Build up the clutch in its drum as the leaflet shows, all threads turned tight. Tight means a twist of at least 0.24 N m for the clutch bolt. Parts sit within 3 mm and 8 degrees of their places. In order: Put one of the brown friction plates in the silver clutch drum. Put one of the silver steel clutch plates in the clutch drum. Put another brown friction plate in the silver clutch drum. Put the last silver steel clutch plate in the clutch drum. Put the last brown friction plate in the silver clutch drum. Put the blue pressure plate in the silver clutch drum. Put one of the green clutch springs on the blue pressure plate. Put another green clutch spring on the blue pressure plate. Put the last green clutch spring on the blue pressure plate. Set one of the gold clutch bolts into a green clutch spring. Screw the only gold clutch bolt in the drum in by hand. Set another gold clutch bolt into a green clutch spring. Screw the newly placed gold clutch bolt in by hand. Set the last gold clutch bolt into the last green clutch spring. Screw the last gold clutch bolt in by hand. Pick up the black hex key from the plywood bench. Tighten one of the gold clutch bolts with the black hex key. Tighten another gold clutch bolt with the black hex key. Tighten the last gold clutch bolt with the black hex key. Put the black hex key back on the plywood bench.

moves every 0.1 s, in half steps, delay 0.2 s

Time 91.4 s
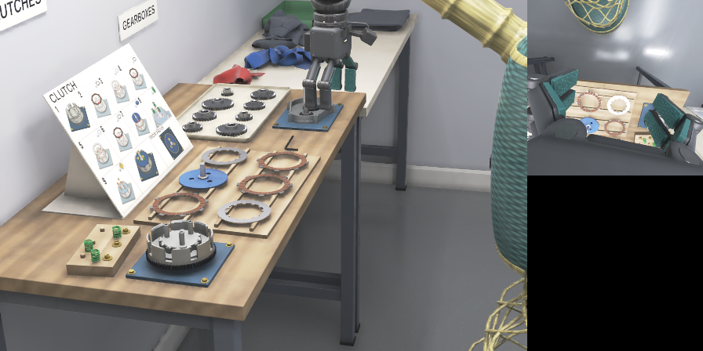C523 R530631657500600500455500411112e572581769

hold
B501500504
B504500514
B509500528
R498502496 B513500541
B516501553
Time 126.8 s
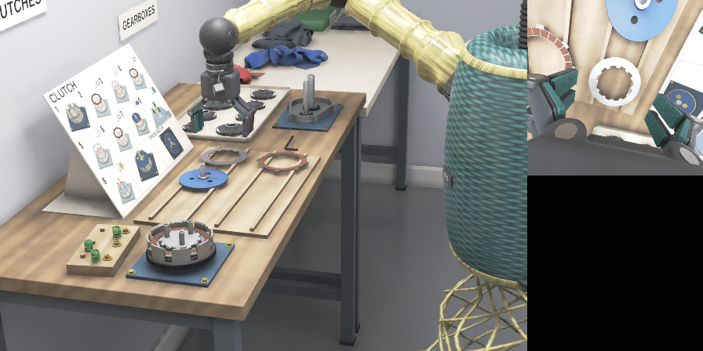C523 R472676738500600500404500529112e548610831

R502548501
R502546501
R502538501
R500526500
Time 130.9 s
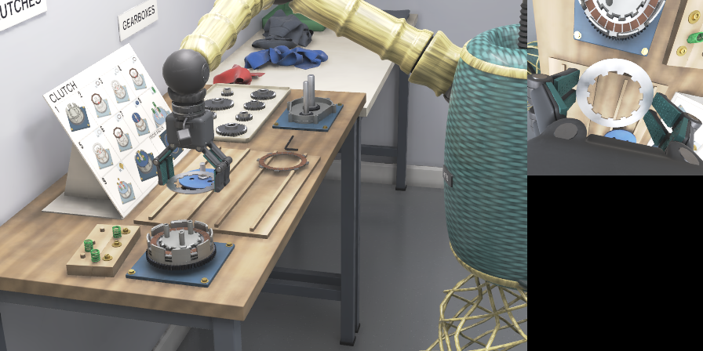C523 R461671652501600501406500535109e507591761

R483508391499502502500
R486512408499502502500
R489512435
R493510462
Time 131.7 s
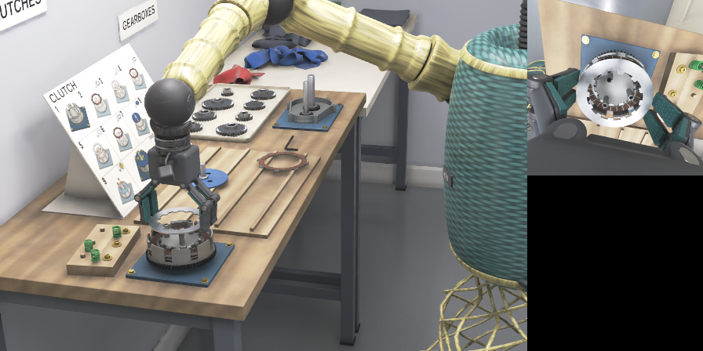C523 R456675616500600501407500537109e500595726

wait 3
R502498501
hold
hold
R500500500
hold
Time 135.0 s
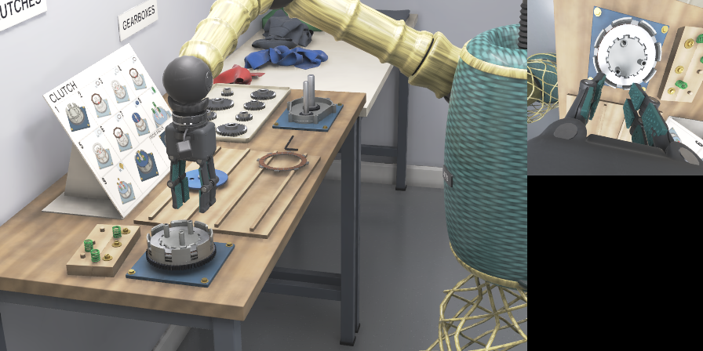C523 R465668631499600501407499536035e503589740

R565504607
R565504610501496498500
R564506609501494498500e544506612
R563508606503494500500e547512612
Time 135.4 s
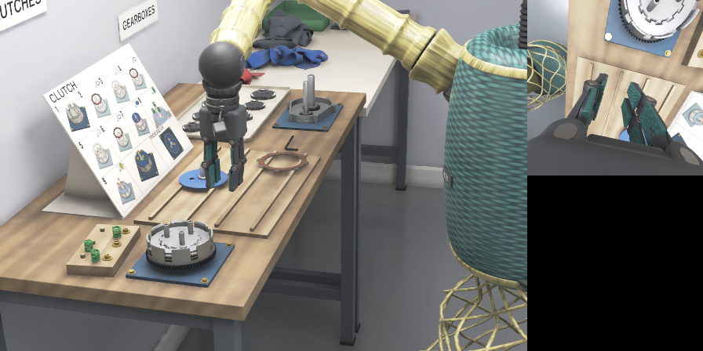C523 R476668651498600500406498533035e511585765

R565508607503496500500
R565506607500496500500
R565508607501496498500
R562510608503496500500
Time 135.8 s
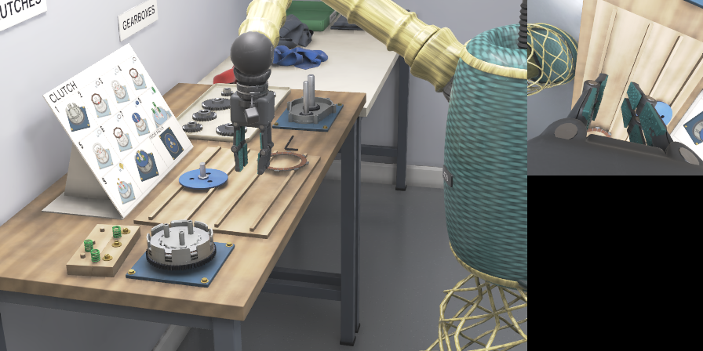C523 R492669678497600501404497529035e522587789

R562512608503494500500
R564512609
R565514607501496498500e587558604
R556514596503496500500e581562589
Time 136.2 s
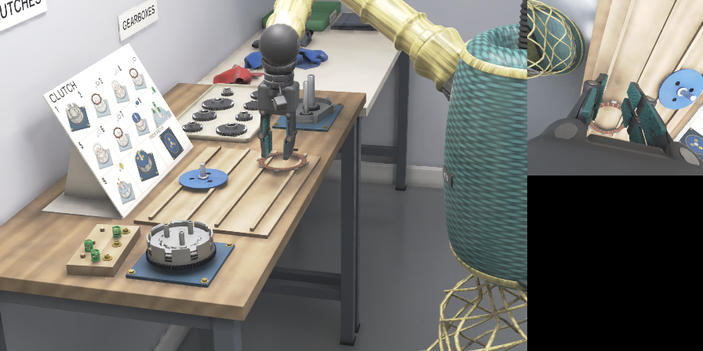C523 R505672702496600501403496525035e537593813

R548514583503496500500
R534512555
R521510533501498498500
R508506513
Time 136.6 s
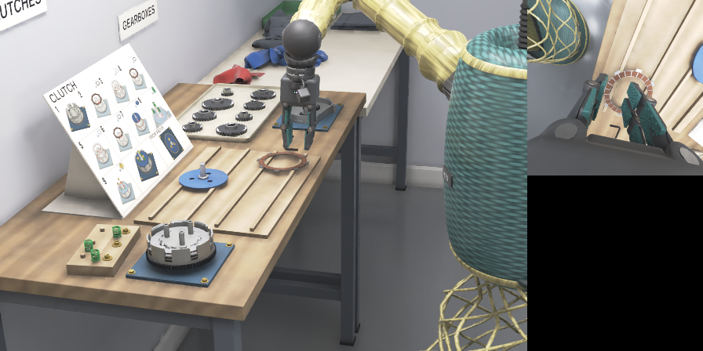C523 R517675722495600501403495523035e556606834

R502502504
hold
hold
hold
hold
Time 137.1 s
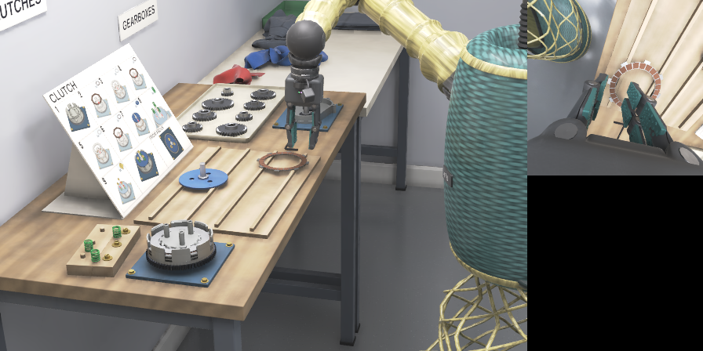C523 R518676725496600501402496522035e560609838

R500508500
R501520498500502500500
R502534497500504500500
R502544497500504500500
R501542498500504500500
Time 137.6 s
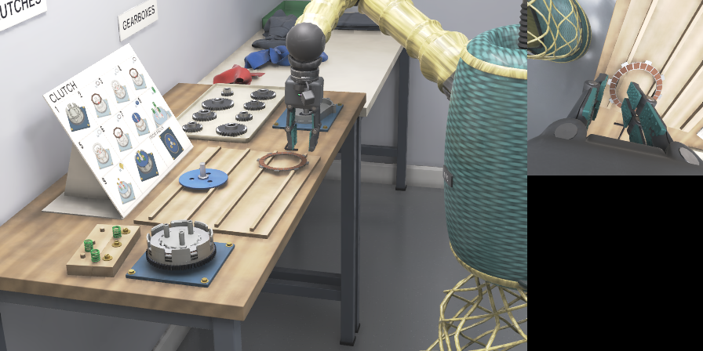C523 R518678725496600501403496523035e560610838

R500532500
R501518498
R500508497
hold
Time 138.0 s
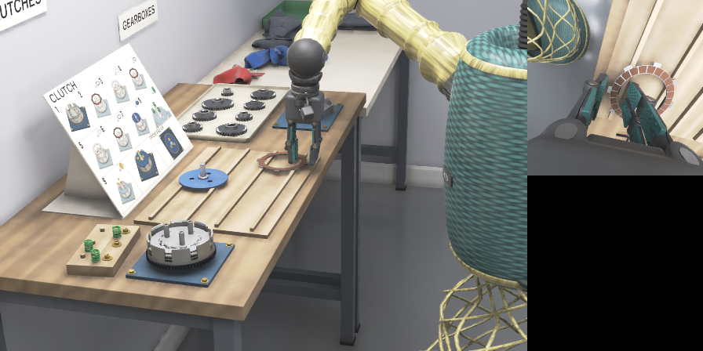C523 R519686725496600501403496525035e558612838

hold
R500500500500500500465
hold
hold
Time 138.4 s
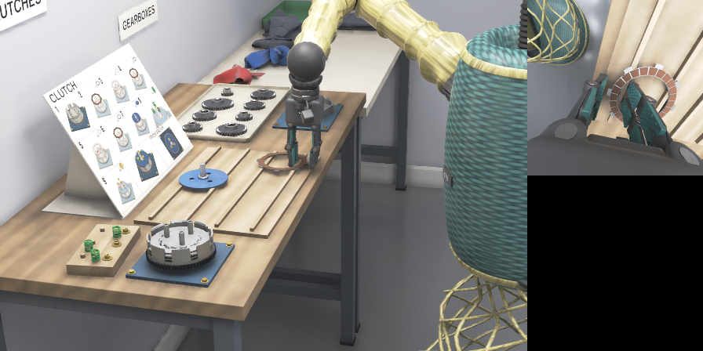C523 R518688724496600501403496525035e557612837

R503502500
hold
R503502500500500500500
hold
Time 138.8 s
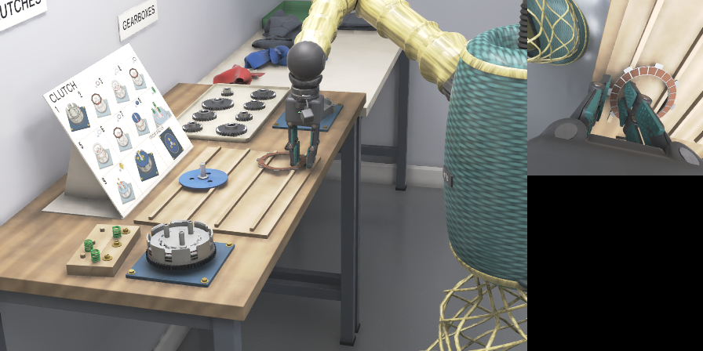C523 R518687724496600501403496525025e557612837

hold
hold
R501492498
R501482498
R500472500
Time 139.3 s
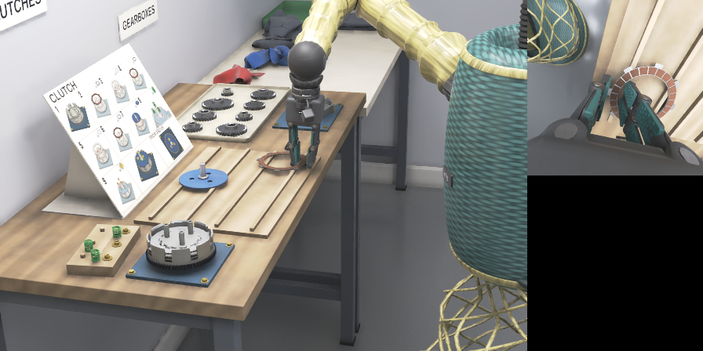C523 R519687724496600501403496525025e557612838

R500468497
R493474485
R485480469
R472482440e442458450
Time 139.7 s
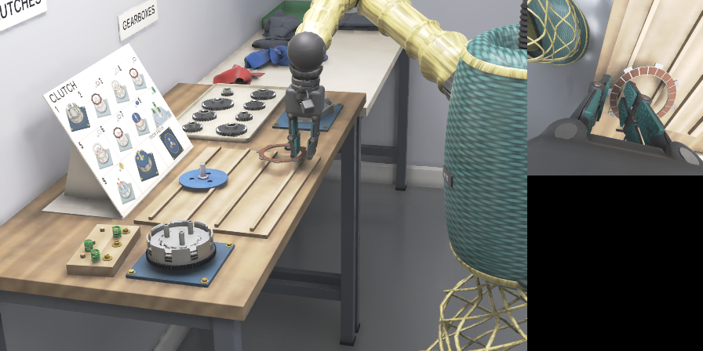C523 R518681724496600501403496525025e559610838

R461478414e420446424
R451476397e411440405
R450478389499502502500e414444397
R450478389499502502500e421450395
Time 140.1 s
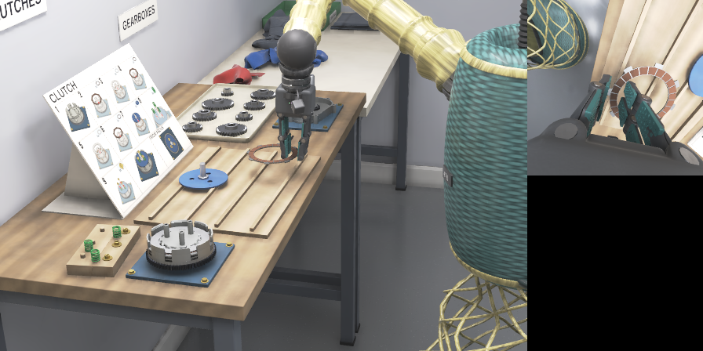C523 R512677710496600502403496525024e547601826

R449478390e427460394
R447480389e432466393
R449482388e439472393
R447482386e443478391
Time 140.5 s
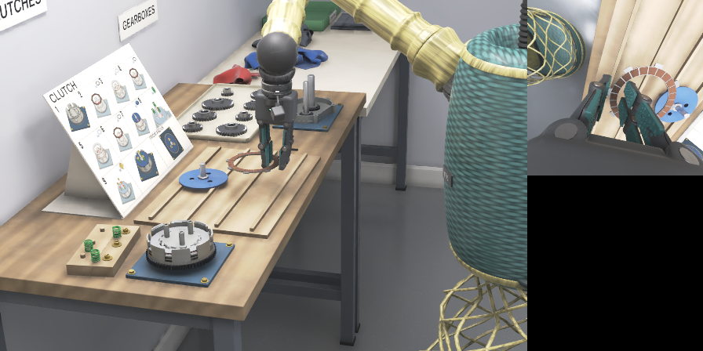C523 R501672685496600502404496526024e529590803

R447482389499502502500e449484393
R447482389
R446484388
R447486386
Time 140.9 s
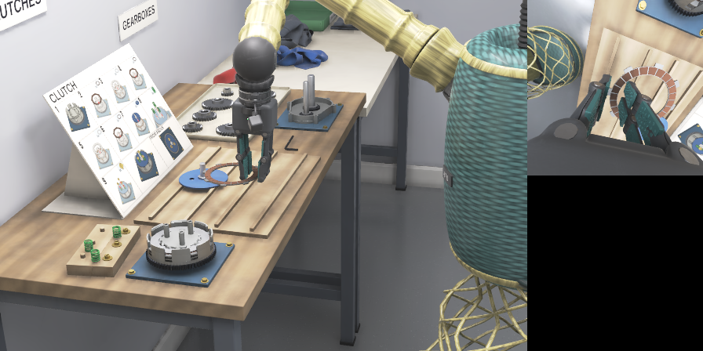C523 R490669661497600502404496527024e517585778

R447492386
R446500388
R446504391
R453510401499502502500
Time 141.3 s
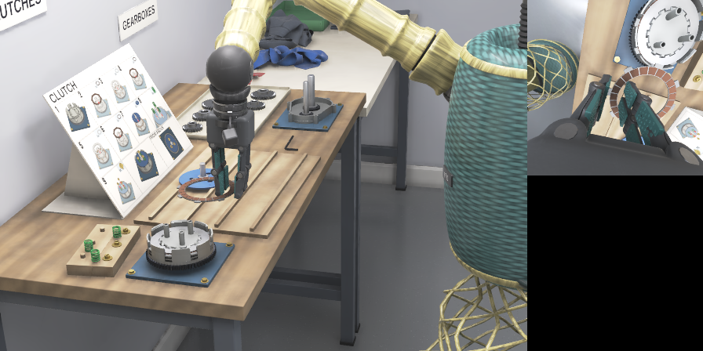C523 R479666636497600502404496527024e508584753

R460512416
R471514441
R481512469
R491506488
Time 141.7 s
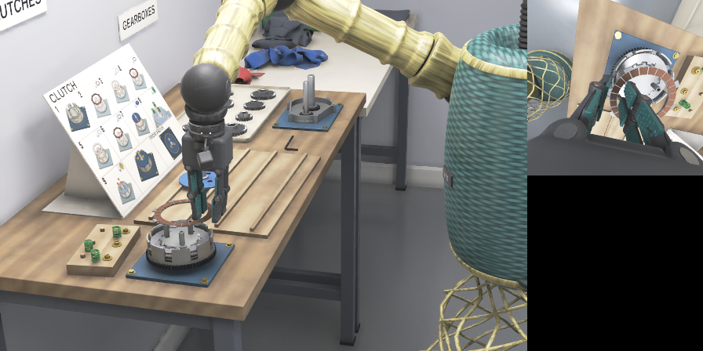C523 R470669615497600502404497528024e503588731

R497500498499500502500
hold
hold
R502508501
R502516501
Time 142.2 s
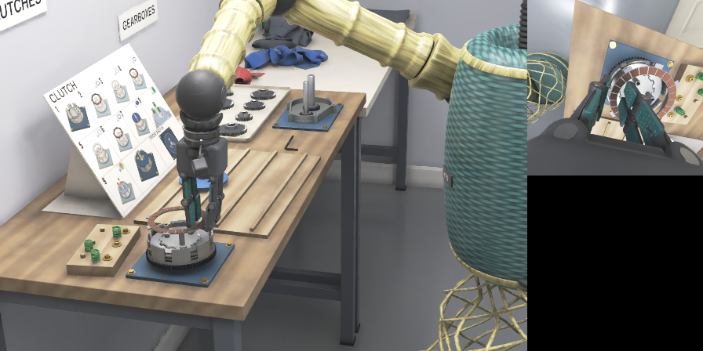C523 R468670613496600501404496528024e502590726

R500524500502500501500
R500528500
R500526500
R500520500500498500500
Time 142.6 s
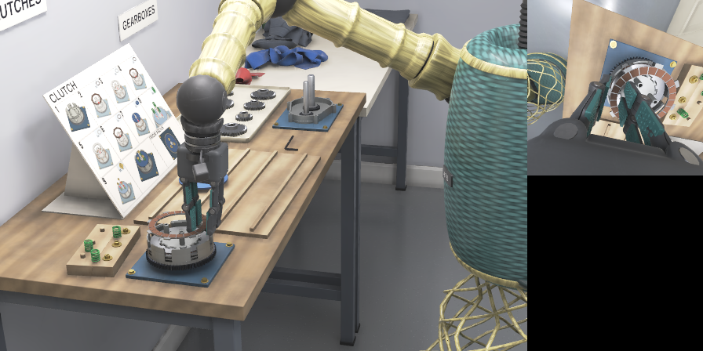C523 R468673613496600502404496528024e502591726

R500512500
R500506500
R500502500
R500502500500500500510
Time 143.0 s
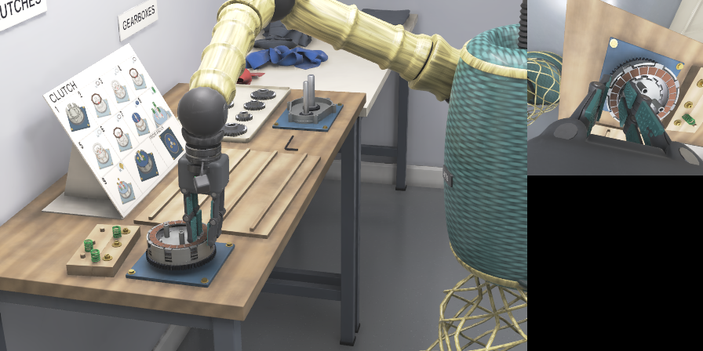C523 R468678613496600502404495527024e501593726

R500500500500500500506
R500500500
hold
hold
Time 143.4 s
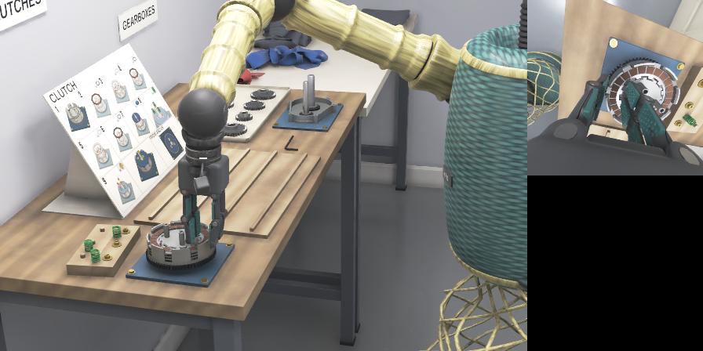C523 R468678613496600502404495527031e501593725

hold
R500488500
R500474500
R501462498
R502458501500500500495
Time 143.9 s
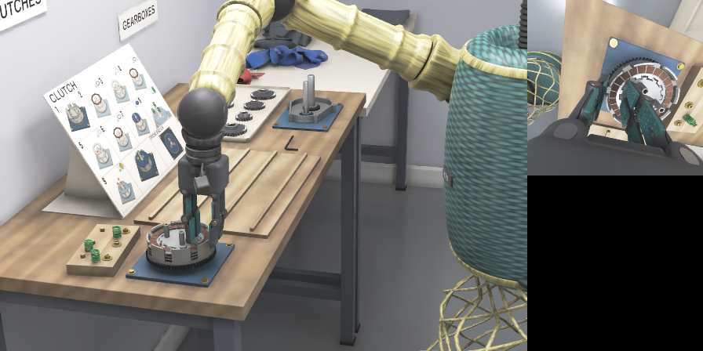C523 R468678613496600502404495527031e501593726

R499468514
R498480533500498500500
R497488565500496500500
R496488596500494497500
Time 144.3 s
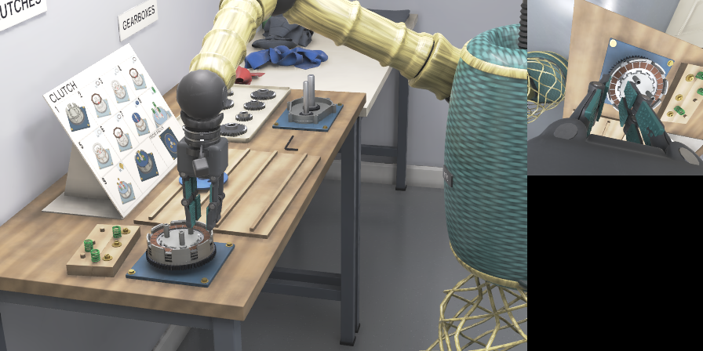C523 R468670614496600502404495527026e503589727

R495490618500492497500
R492494626500492497500
R495500625501492498500
R495504625501492498500
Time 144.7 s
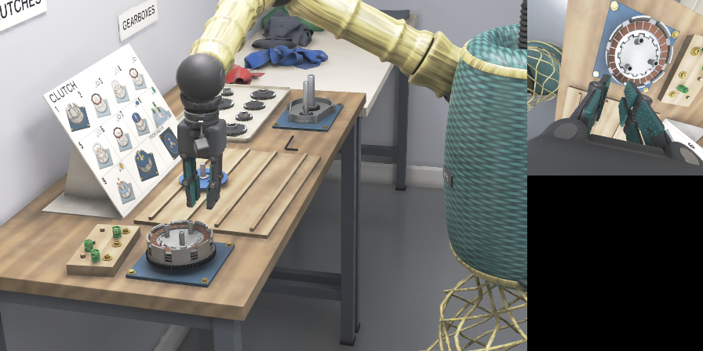C523 R467667633496600501403496522026e505588746

R495504625500492497500
R495504625501492496500
R493506624502492497500e536526603
R493508624501492498500
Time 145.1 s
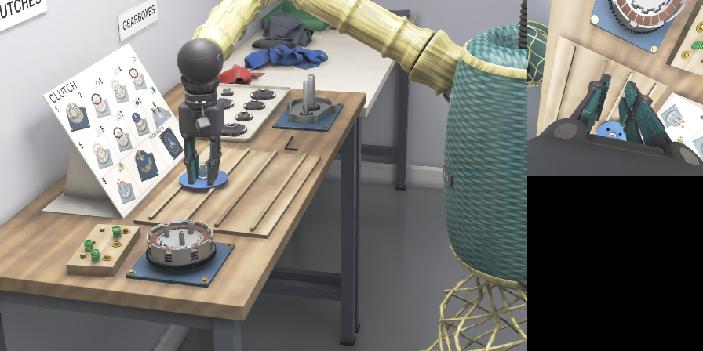C523 R465667661497600500401497516026e510591772

R495510625501492498500
R494508622501494498500
R495510611501494498500
R496512594501494498500
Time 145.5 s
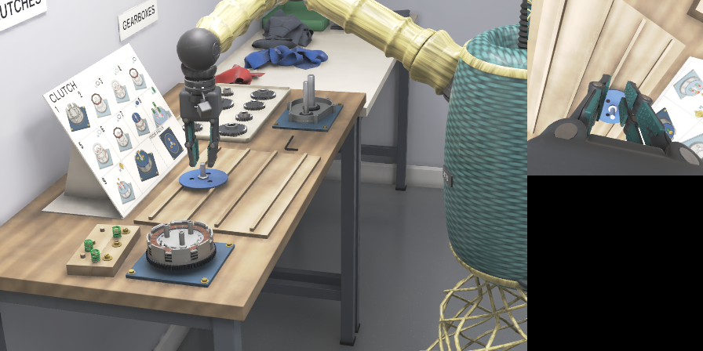C523 R463669688499600500401499510026e519596795

R497512565501496498500
R499510539501498498500
R498506516
hold
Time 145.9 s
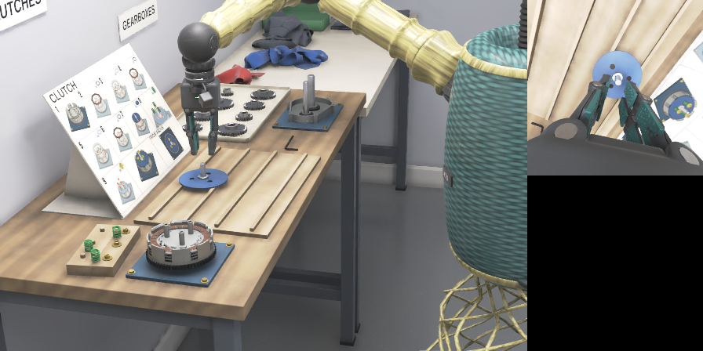C523 R462672709500600499400500506026e528602810

hold
R501500498
hold
hold
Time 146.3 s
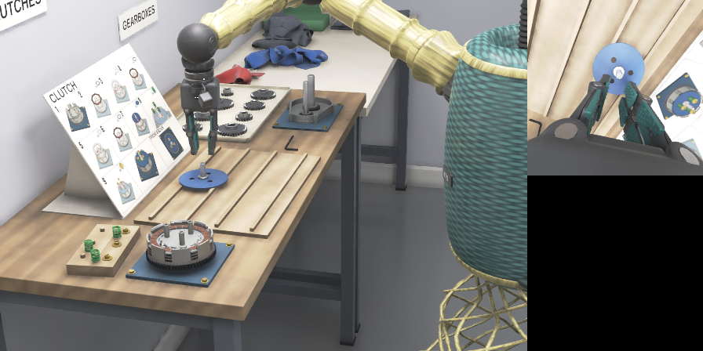C523 R462672711500600500400500506026e529602811

hold
R501500496
hold
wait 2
R500504497
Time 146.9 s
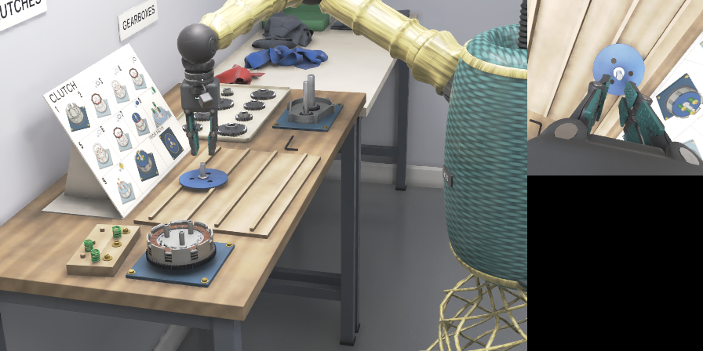C523 R462673711500600500400500506026e529602811

R499512494
R499520492
R498524489e488516496
R499524492e490514497
R500522497
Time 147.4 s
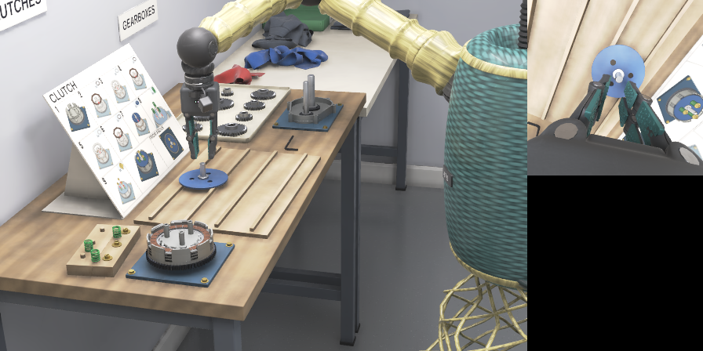C523 R462675710500600500400500506026e528603810

R500516500
R500510500
hold
R501500498
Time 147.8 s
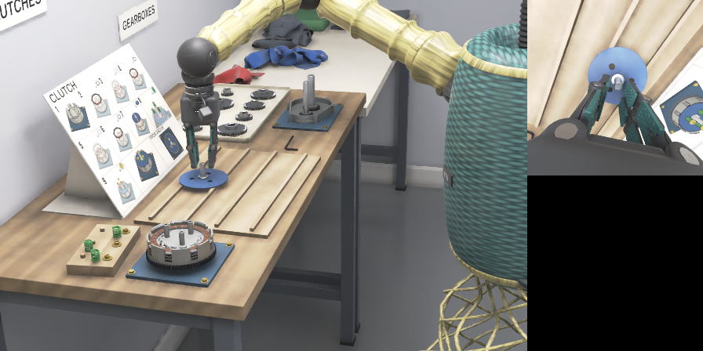C523 R462680709500600500400500506026e526605809

R501500498500500500474
hold
hold
hold
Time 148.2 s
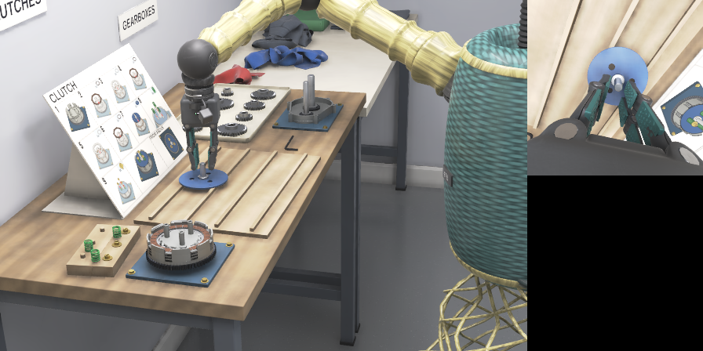C523 R462681709500600500400500506021e526606809

hold
hold
R500490500
R500480500
R501470498
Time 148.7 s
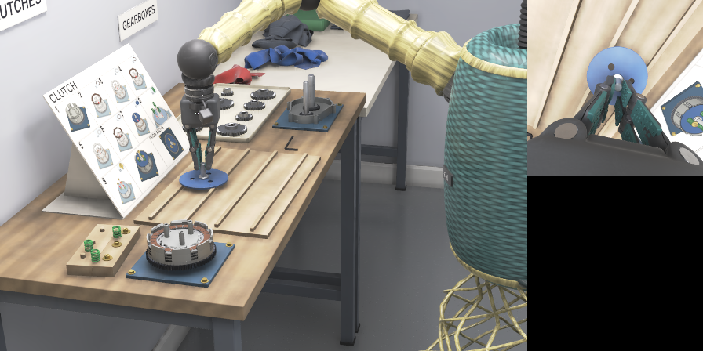C523 R462681709500600500400500506012e526606809

R501466496
R501470486500502500500
R500478470500504500500
R497478440500508500500
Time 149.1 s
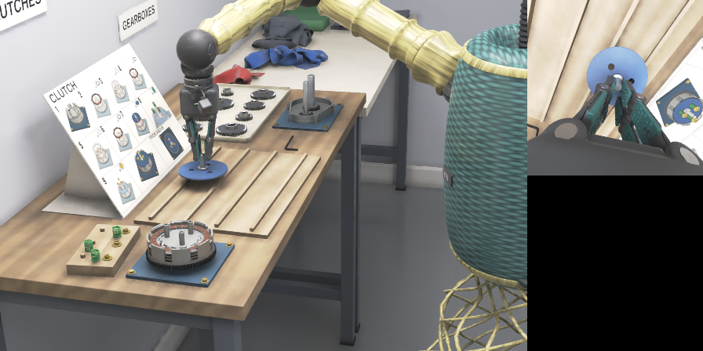C523 R462674708500600500400500506012e527603809

R495472412500512500500
R494468394500514500500
R494470386500514500500e455474412
R494472386499514502500
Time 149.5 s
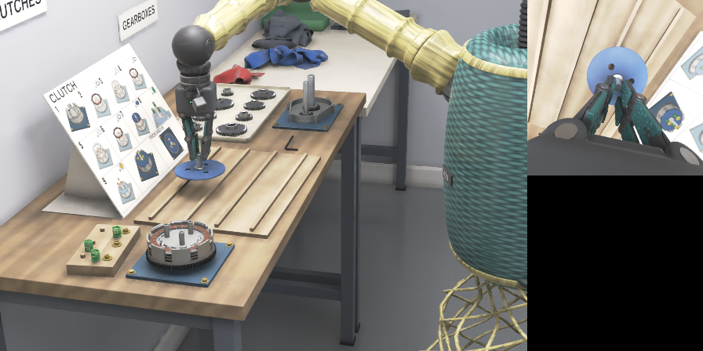C523 R461669694501600500401501513012e522598800

R494476386499514502500
R494474384499514502500
R495476385499516502500
R494478386499516502500
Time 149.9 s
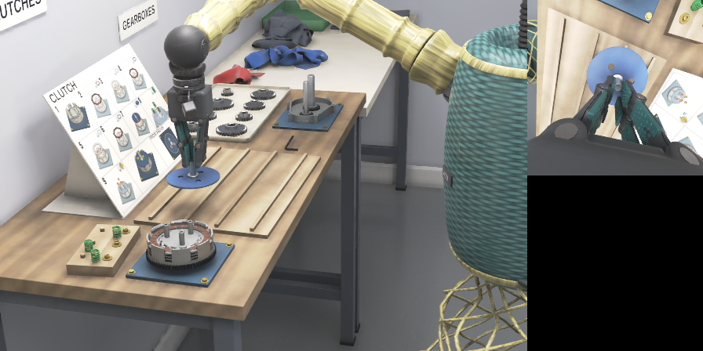C523 R460664669500600500403500524012e513592779

R494480386500514500500
R494490384500514500500
R495502385499514502500
R494508396499514502500
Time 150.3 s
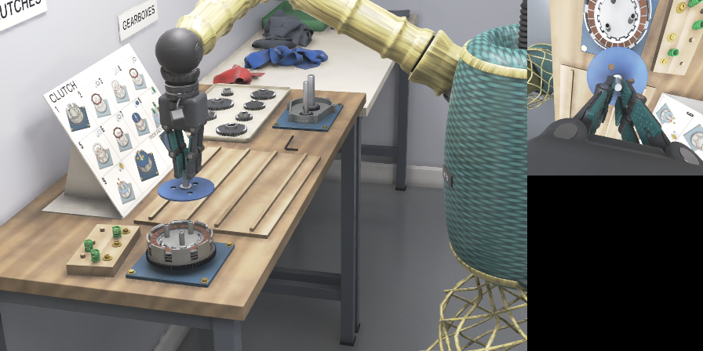C523 R459659643501600501406500535012e507587756

R495512412499512502500
R497514440499508502500
R498512469
R497504490497502500500
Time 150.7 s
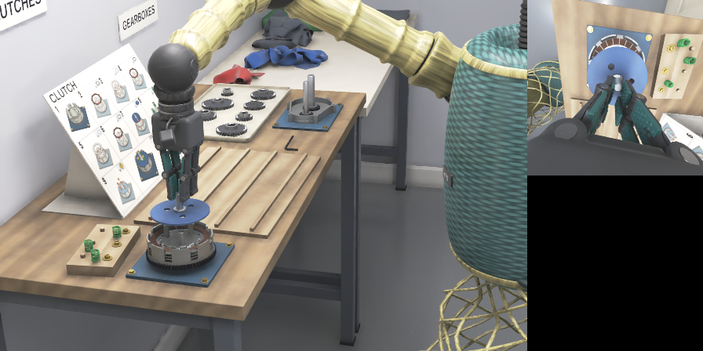C523 R458661622500600501410500544012e504588734

hold
hold
hold
hold
